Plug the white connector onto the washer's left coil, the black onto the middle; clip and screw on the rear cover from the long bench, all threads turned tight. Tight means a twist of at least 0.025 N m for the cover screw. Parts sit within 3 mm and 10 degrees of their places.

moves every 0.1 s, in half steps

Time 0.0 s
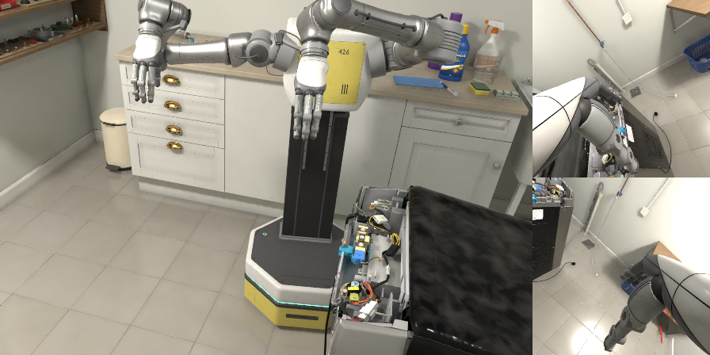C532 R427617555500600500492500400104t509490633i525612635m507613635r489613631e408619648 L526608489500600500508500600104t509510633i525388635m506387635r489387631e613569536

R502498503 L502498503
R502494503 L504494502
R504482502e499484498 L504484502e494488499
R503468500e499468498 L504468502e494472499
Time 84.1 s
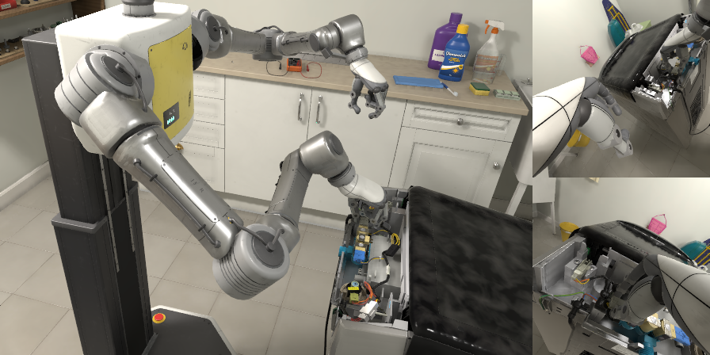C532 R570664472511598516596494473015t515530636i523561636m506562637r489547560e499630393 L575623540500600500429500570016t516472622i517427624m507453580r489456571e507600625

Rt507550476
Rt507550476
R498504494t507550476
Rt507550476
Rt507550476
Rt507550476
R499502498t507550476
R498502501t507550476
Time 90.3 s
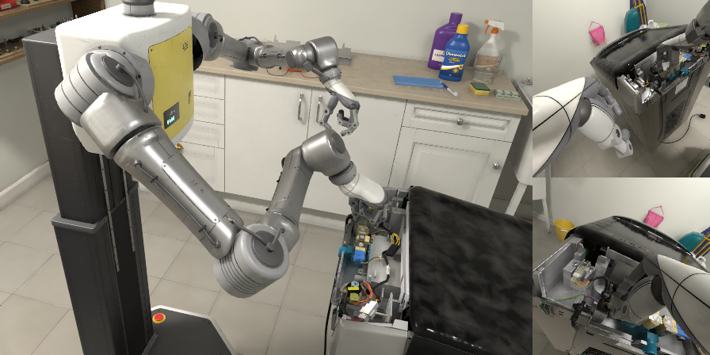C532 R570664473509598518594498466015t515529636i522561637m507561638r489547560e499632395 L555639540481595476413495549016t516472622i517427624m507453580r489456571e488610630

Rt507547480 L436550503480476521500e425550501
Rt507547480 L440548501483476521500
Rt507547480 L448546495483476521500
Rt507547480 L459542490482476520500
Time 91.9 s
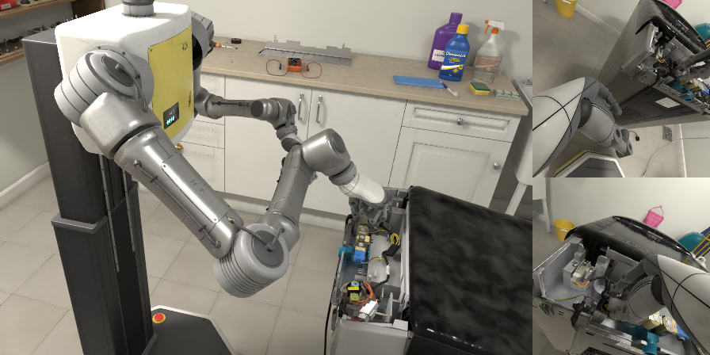C532 R570664473509598518594497466015t515528636i531558636m507561638r489547560e499632395 L530671526477546414414449496016t516472622i517427624m507453580r489456571e442645611

Rt507549479 L477536477480474521500
Rt507549479 L477538477480474521500
Rt507549479 L475538478480476521500
Rt507549479 L476536476482476520500
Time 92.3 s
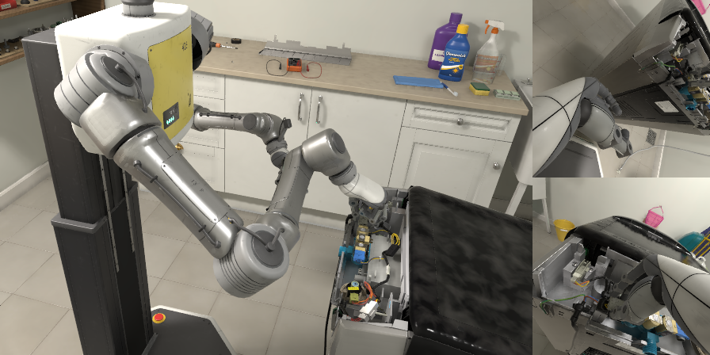C532 R570664473509598518594497466015t515528636i530558636m507561638r489547560e499632395 L526679521488529405424435490016t516472622i517427624m507453580r489456571e431651600

Rt507549479 L478532472482476520500
Rt507549479 L482526457482476520500e456528423
Rt507549479 L486516434484476519500
Rt507549479 L493506413485478518500
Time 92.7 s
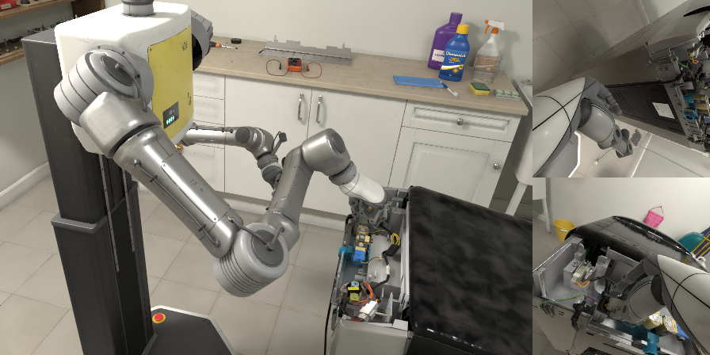C532 R570664473509598518594497466015t515528636i530558636m507561638r489547560e499632395 L524683510502516401436424487016t516472622i517427624m507453580r489456571e421656584

Rt507549479 L497498397485480518500e488534399
Rt507549479 L499494391485480518500e501526421
Rt507549479 L499492391485480518500e508520438
Rt507549479 L498492389484480516500e510518442
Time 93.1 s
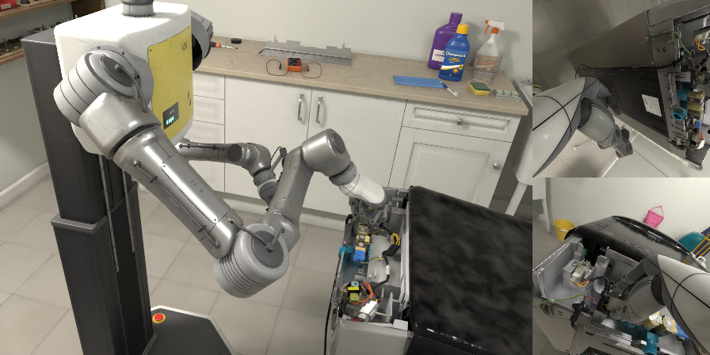C532 R570664473509598518594497466015t515528636i530558636m507561638r489547560e499632395 L525682487515506401449415487016t516472622i517427624m507453580r489456571e420662567

Rt507549479 L498492392484480516500e511516439
Rt507549479 L498492392483480517500e513514435
Rt507549479 L498492389483480517500e513512428
Rt507549479 L499492391485480518500e517510427
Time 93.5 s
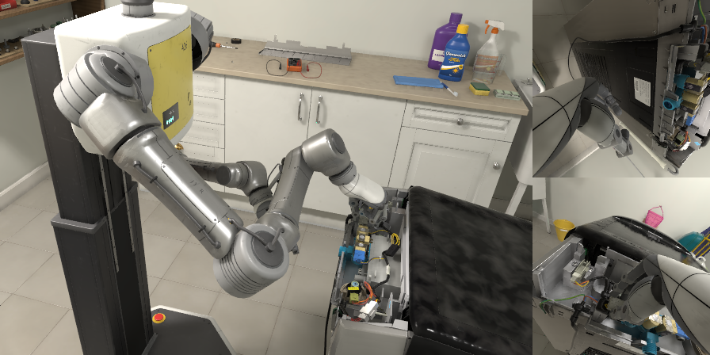C532 R570664473509598518594497466015t515528636i530558636m507561638r489547560e499632395 L526680464529496404461408492016t516472622i517427624m507453580r489456571e422665553

Rt507549479 L502494398487482516500e523508435
Rt507549479 L511494414489486512500e537510452
Rt507549479 L523496435493490507500e555516474
Rt507549479 L533498453e566518490
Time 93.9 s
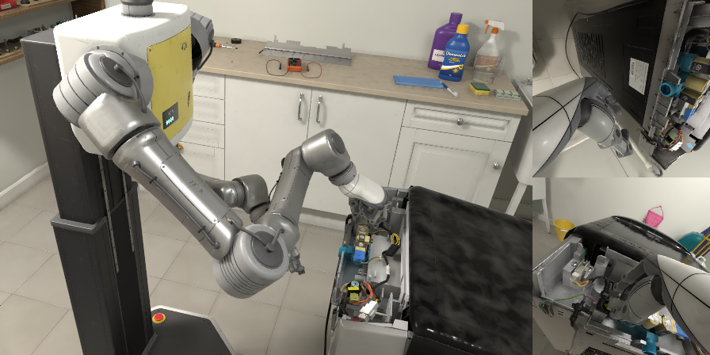C532 R570664472509598518594497466015t515528636i530558636m507561638r489547560e499632395 L530679447538493408469405494016t516472622i517427624m507453580r489456571e430667542

Rt507549479 L536500465e571516497
Rt507549479 L533498474e563512500
Rt507549479 L525498483e550508502
Rt507549479 L513498491e531504503
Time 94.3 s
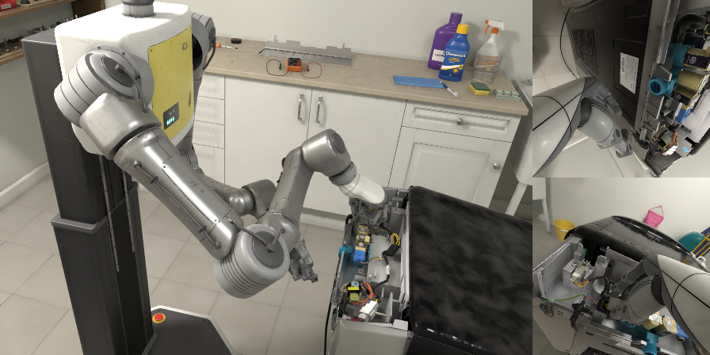C532 R570664472509598518594497466015t515528636i530558636m507561638r489547560e499632395 L536679441538493408469405495016t516472622i517427624m507453580r489456571e442670542

Rt507549479 L505498497e516502501
Rt507549479 Le507502500
Rt507549479
Rt507549479
Rt507549479
Rt507549479
Rt507549479 L500500503
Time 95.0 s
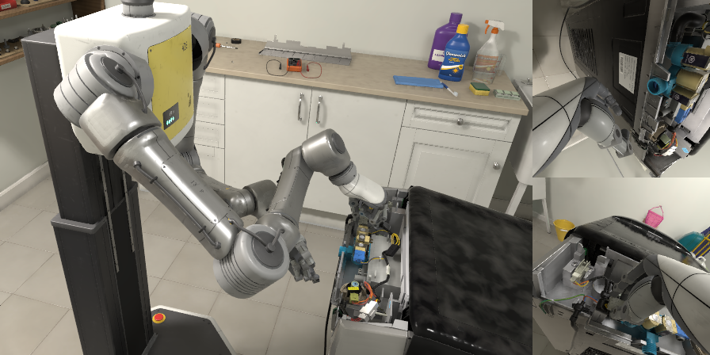C532 R570664472509598518594497466015t515528636i530558636m507561638r489547560e499632395 L537679441538493408469405494016t516472622i517427624m507453580r489456571e444670542

Rt507549479
Rt507549479
Rt507549479
Rt507549479
Rt507549479
R499498498501500502500t507549479
R498496497501500504500t507549479
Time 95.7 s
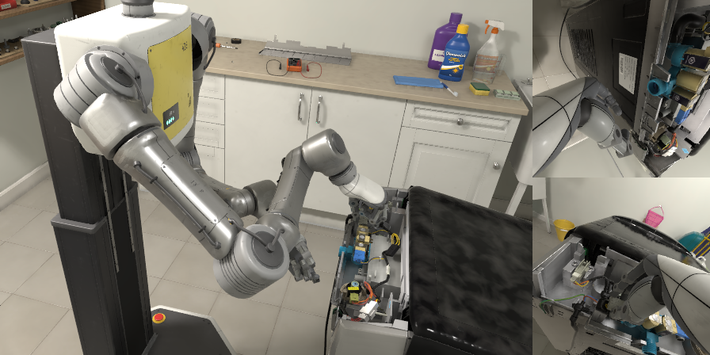C532 R570664472509598519594498466015t515528636i530558636m507561638r489547560e499632395 L537679441538493408469405494016t516472622i517427624m507453580r489456571e444670543

R499496496502500506500t507549479
R499496496502500506500t507549479
R498498497501500504500t507549479
R497498500t507549479
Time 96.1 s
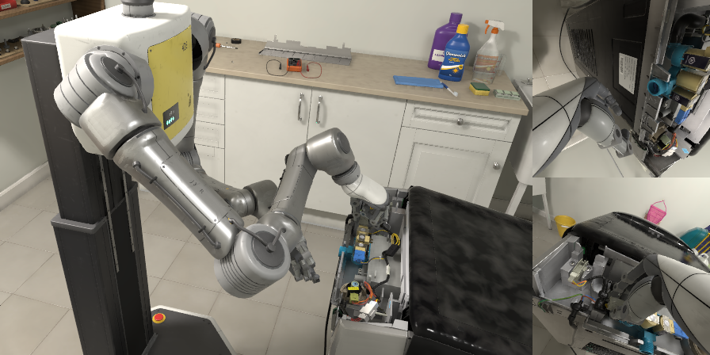C532 R570663471505598520594502466015t515529636i530559636m507562638r489547560e500631395 L537679441538493408469405494016t516472622i517427624m507453580r489456571e444670542

Rt507550478i491479491m497474485
Rt507550478
Rt508552476i491477489m497473484
R496498498t508556472i492474487m496471482
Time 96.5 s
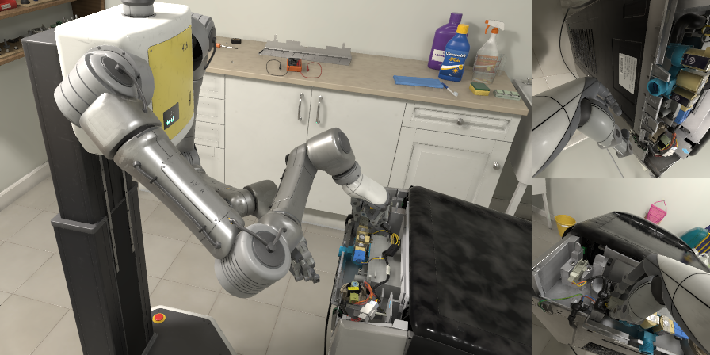C532 R570663471505598519594502466015t515529636i527560637m508562638r489547560e500631395 L537679441538493408469405494016t516472622i517427624m507453580r489456571e444670543

R495498493t509560467i491471485m496469480
R494498492t509560467
R494500492t509560468
R494500492t509559468
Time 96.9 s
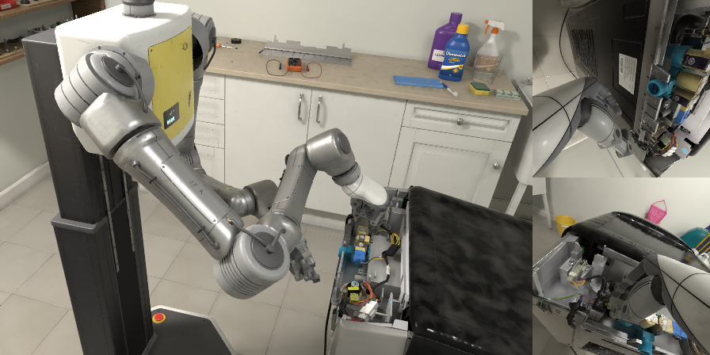C532 R570663471505598520594502466015t515530636i528560637m508562638r489547560e499631394 L537679442538493408469405495016t516472622i517427624m507453580r489456571e444670543

Rt509559468
Rt509560468
Rt509559468
Rt509559468
R494500492t509560468
R494500487t509559468
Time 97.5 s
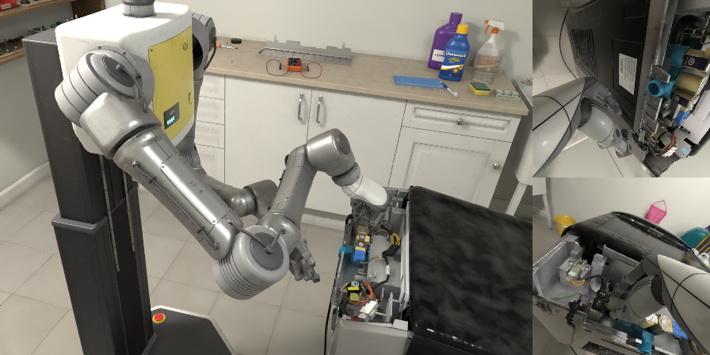C532 R570663470505598520594502466015t515530636i528560637m508562638r489547560e499631393 L537679442538493408469405495016t516472622i517427624m507453580r489456571e444670543

R493500483t509559468
R492500481t509559468
R492500481t509559468
Rt509559468
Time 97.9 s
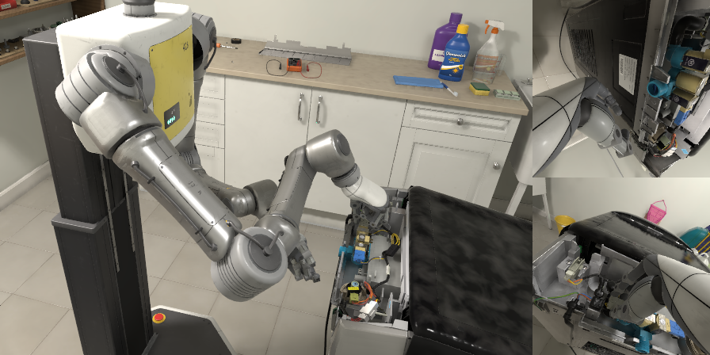C532 R569663469505598520594502466015t515530636i528560637m508562638r489547560e498631392 L537679442538493408469405495016t516472622i517427624m507453580r489456571e444670543

Rt509559468
Rt509559468
Rt509559468
R492500486t509559468e499492488
R491500484t509559468
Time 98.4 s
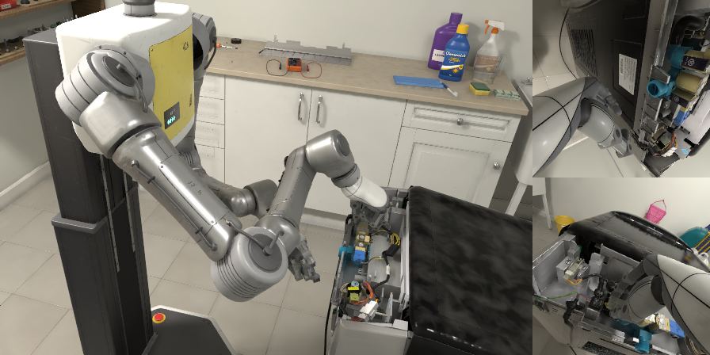C532 R569663469505598520594502466015t515530636i528560637m508562638r489547560e498631392 L537679442538493408469405495016t516472622i517427624m507453580r489456571e444670543

R493500483t509559468
Rt509559468
R495500489498500501500t509559468
R497500495t509559468
R497500500t509559468
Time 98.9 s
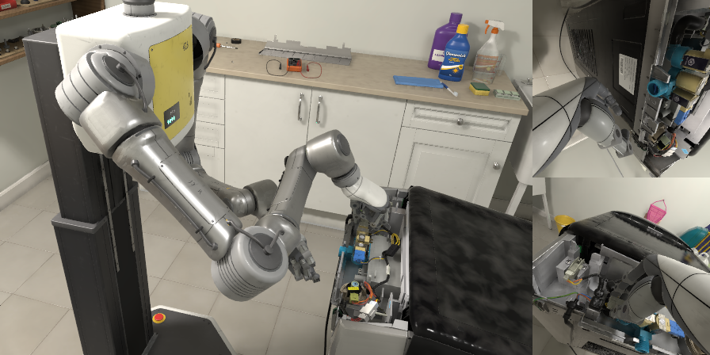C532 R569663469505598520594502466015t515530636i528560637m508562638r489547560e499631392 L537679442538493408469405495016t516472622i517427624m507453580r489456571e444670542

R497500502t509559468
Rt509559468
Rt509559468
Rt509559468
Rt509559468
Rt509559468i491472486m496469481 L497498502
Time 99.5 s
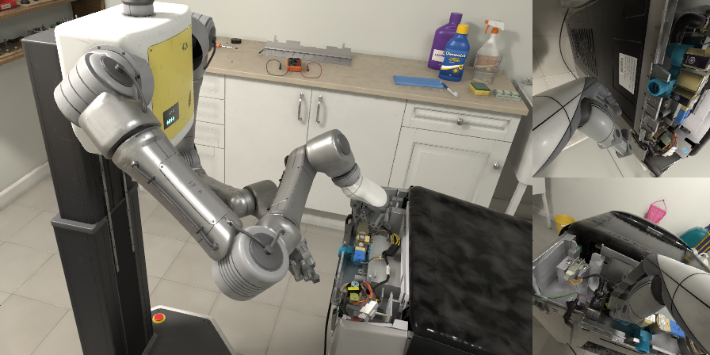C532 R569663469505598520594502466015t515530636i528560637m508562638r489547560e499631393 L537679441538493408469405494016t516472622i517427624m507453580r489456571e444670542

Rt507549477i493479490m497477486r500499502 L490498507
Rt502523492i498497497m499496495r500497506 L479498512
Rt500502498i498511499m499511498r500499508 L466498524497500500500
Rt500498498i496513499m498512498r500500507 L456498535e463494538
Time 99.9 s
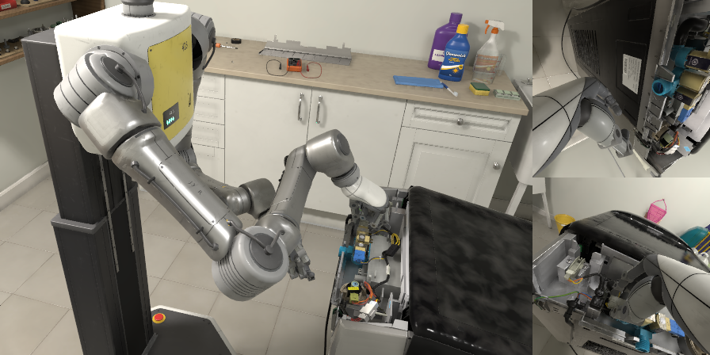C532 R569663470504598520594503466018t515531635i529563636m508566637r489544565e499631393 L533679444538492408469405495016t516472622i517427624m507453580r489456571e440669545

R502496499t500497498i498513499m499510497r500499506 L456500553500504497500e469494561
R502494499i498512500m499504499 L464500567505508494500e484492582
R500484497t500499500i498511501 L478502586509512489500e505488609
R501470494t500498501i498511501m500500501 L490504605513518484500e512482618
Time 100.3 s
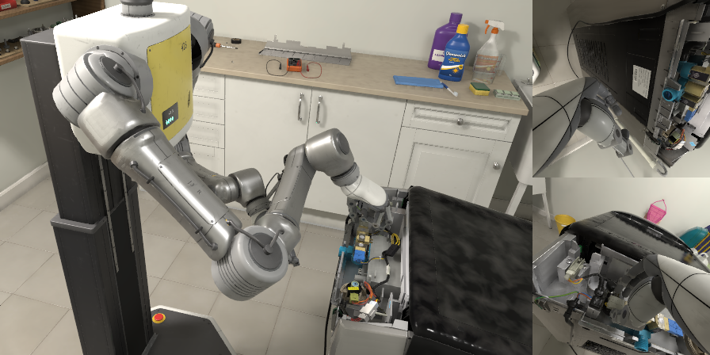C532 R569662469504598520594502466031t515528634i525575635m506575635r489543571e499630392 L525680458533494406465407493016t516472622i517427624m507453580r489456571e435667562

R498458487500496500500i499507500m500501500 L499506613515520482500
R494450477497490500500t500498500i501499500 L499506613515522482500
R492456461496482498500i501496500 L497506612516522481500
R493466449496474498500i501495500 L497504612516520481500
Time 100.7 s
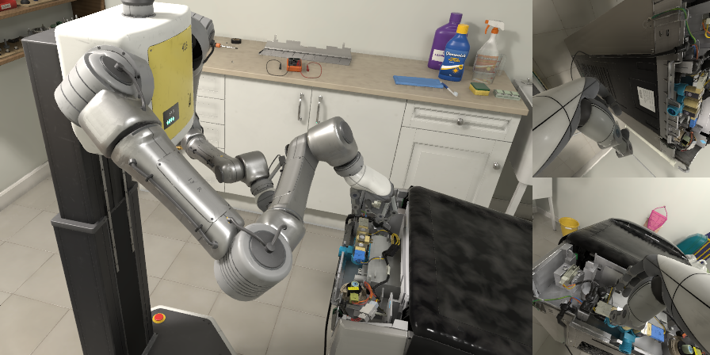C532 R568653464504598518596501473035t514526634i525579635m506575635r489543571e500625386 L525681481518502402452413489016t516472622i517427624m507453580r489456571e441659590

R492474437494468499500e476456424 L497506612516520481500e542418634
R491476435494464499500 L496504610516522481500
R493478434493464497500 L500504608516522481500
R493478434493464497500 L500502605516520481500
